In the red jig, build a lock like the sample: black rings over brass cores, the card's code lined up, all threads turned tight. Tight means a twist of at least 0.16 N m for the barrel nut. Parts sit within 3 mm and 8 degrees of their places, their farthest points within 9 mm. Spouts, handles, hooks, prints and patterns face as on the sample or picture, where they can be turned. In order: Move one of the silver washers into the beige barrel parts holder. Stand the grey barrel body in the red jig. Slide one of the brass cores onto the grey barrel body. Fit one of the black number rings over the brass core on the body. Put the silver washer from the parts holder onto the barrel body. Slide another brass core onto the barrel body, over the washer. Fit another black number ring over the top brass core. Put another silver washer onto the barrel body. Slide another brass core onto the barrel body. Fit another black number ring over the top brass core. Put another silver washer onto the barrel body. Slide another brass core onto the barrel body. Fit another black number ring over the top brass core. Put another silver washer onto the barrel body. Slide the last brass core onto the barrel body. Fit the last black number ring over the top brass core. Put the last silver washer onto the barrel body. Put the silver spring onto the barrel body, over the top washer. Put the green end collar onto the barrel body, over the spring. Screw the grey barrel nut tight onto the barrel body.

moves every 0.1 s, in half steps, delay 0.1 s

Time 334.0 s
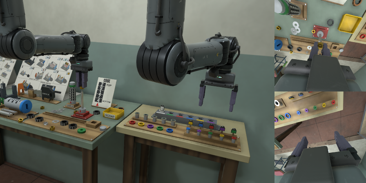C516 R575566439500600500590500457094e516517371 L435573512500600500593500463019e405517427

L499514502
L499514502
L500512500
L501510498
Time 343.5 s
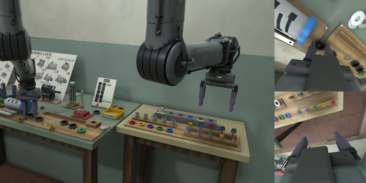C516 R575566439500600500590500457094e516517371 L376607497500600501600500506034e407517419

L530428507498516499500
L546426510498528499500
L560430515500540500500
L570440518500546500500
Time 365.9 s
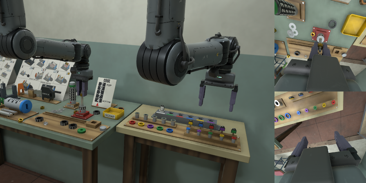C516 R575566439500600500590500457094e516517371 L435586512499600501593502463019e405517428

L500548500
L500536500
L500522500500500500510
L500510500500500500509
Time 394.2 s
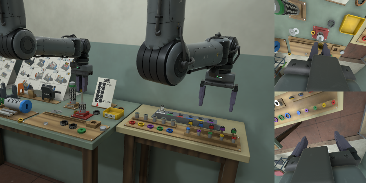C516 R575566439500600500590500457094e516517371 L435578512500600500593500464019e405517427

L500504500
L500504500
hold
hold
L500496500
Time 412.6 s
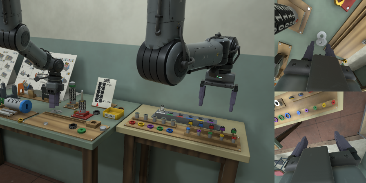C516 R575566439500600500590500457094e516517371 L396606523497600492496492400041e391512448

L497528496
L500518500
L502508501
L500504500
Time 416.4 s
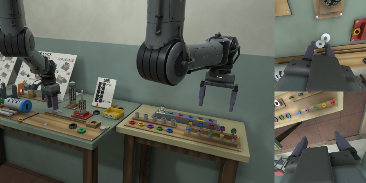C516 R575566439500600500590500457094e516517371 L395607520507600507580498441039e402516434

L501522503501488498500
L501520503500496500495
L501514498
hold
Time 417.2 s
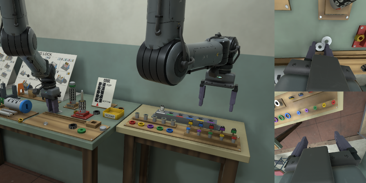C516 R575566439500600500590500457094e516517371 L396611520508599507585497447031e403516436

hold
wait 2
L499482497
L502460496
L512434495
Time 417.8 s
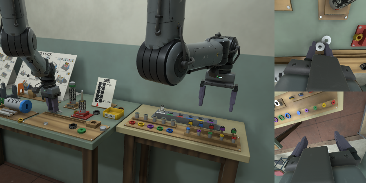C516 R575566439500600500590500457094e516517371 L395608520508599507585497447031e403516435

L526414493499500502500
L544410489498500504500
L560414488498500504500
L572422487498500504500
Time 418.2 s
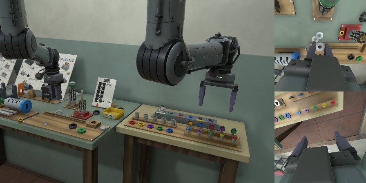C516 R575566439500600500590500457094e516517371 L403590518506600507585498447031e407517427

L581430487496500503500
L587438488496500503500
L587446488498500504500
L581458490
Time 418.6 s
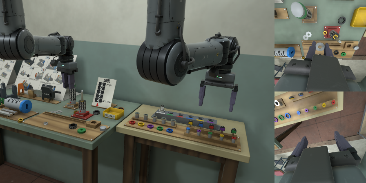C516 R575566439500600500590500457094e516517371 L421575515503600505585500448031e406517423

L572470492
L555482494
L536494496
L517500497
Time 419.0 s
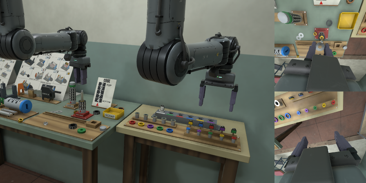C516 R575566439500600500590500457094e516517371 L435569513503600505585501448031e405517424

hold
L500500500
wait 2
L500500500499500502500
hold
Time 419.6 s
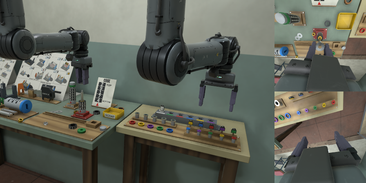C516 R575566439500600500590500457094e516517371 L436569513503600505585500447031e405517424

hold
hold
L498514499
L498526499503500499500
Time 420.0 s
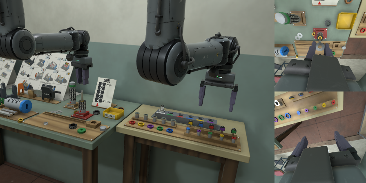C516 R575566439500600500590500457094e516517371 L436569513502600505585501447031e405517425

L499530497504500500500
L499530497
L498530499
L500528500
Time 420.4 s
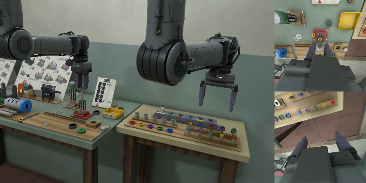C516 R575566439500600500590500457094e516517371 L436575513502600507585502448031e404517424

L502520501
L502510501
L500504500
L500504500
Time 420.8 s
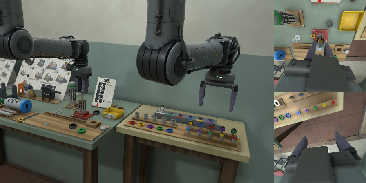C516 R575566439500600500590500457094e516517371 L436580513502600507585502448031e404517424

hold
L500500500
hold
hold
L500514500
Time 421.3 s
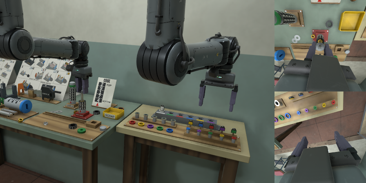C516 R575566439500600500590500457094e516517371 L436580513502600507585502448031e404517424

L500528500
L500536500
L500542500
L500534500
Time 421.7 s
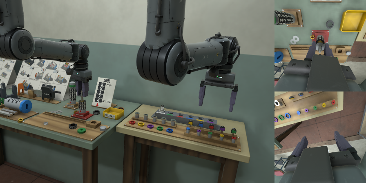C516 R575566439500600500590500457094e516517371 L436585513502600506585502447031e405517425

L500522500500500500511
L500510500
L500504500
hold
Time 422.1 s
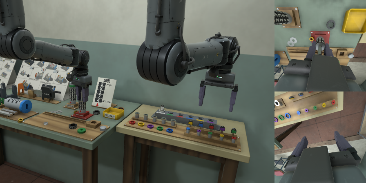C516 R575566439500600500590500457094e516517371 L436591513502600506585502447031e405517426

hold
hold
hold
hold
L497488496
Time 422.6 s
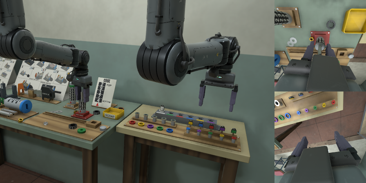C516 R575566439500600500590500457094e516517371 L436591513502600506585502447042e405517426

L491478491500504500500
L478472482498520499500
L464472479499540497500
L454488499500562496500
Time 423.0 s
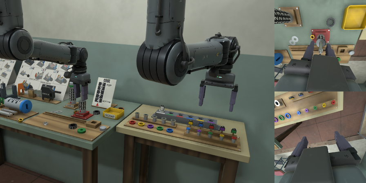C516 R575566439500600500590500457094e516517371 L433587511503600506581501442042e404517422

L451508517499578493484
L462528530500584491500
L476546528502580492500
L489552521504570493500e486498549
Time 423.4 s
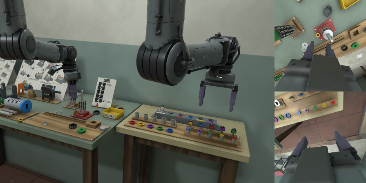C516 R575566439500600500590500457094e516517371 L424588513510599502538498408042e407517425

L498550513505556494500
L504540505503532495500
L502528501501512498500
L502516501
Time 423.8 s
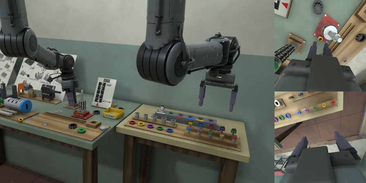C516 R575566439500600500590500457094e516517371 L423599516516599499497500400026e404516434

L500506500
hold
hold
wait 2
L502510501500502500503
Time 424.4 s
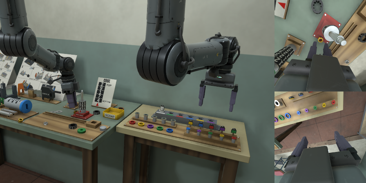C516 R575566439500600500590500457094e516517371 L423601516515599499496500400026e403516435

L504522502
L504528502
L504530500
L504526500
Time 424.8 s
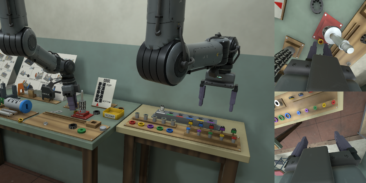C516 R575566439500600500590500457094e516517371 L423605517515599499495500400029e402516437

L503518499
L500510500
hold
hold
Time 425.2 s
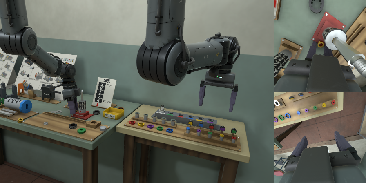C516 R575566439500600500590500457094e516517371 L424610517515599499495500400029e401515439

L500498500501500498471
hold
hold
hold
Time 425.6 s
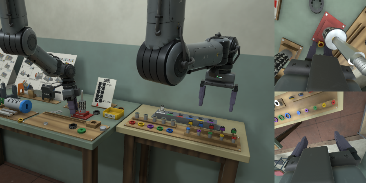C516 R575566439500600500590500457094e516517371 L424609516516599500495500400029e401515439

hold
hold
hold
hold
L497484501
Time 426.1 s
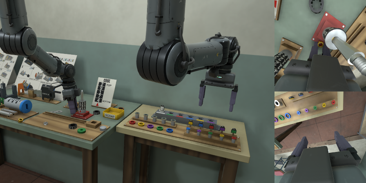C516 R575566439500600500590500457094e516517371 L424609517516599500495500400019e401515439

L496464500500496500500
L493440501499484502500
L494420499499472502500
L496410498500462500500
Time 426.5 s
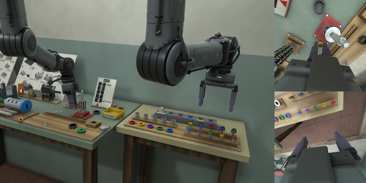C516 R575566439500600500590500457094e516517371 L423599517516599501504500400019e403516435

L503408495500454500500
L516408490500450500500
L527414487500452500500
L538432483498460499500
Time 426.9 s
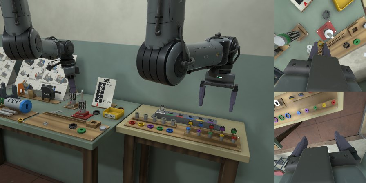C516 R575566439500600500590500457094e516517371 L425579515514599507538501407019e412517424

L541454481499472497500
L537478485501486498500
L526498489500496500500
hold
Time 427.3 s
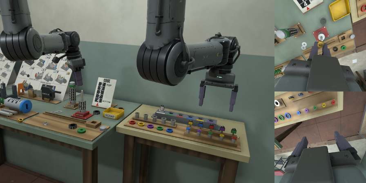C516 R575566439500600500590500457094e516517371 L433570511514599509554501416019e415516418

L504502500
L503500499
hold
hold
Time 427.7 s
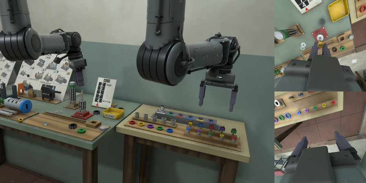C516 R575566439500600500590500457094e516517371 L434571511514599509554500416019e414516417

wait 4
L500512500500498500500
L500522500500496500500
L498526499
L500524500
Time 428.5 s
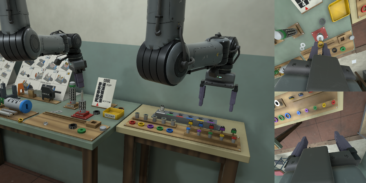C516 R575566439500600500590500457094e516517371 L434573511514599509555500416019e413516417

L500518500
L500512500
L500510500
L500508500
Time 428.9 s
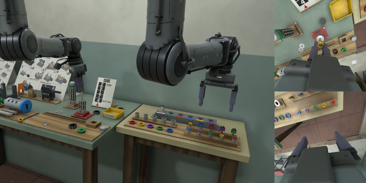C516 R575566439500600500590500457094e516517371 L434577511514599509555500416019e411517418

L500504500
L500504500
L500504500
L500504500
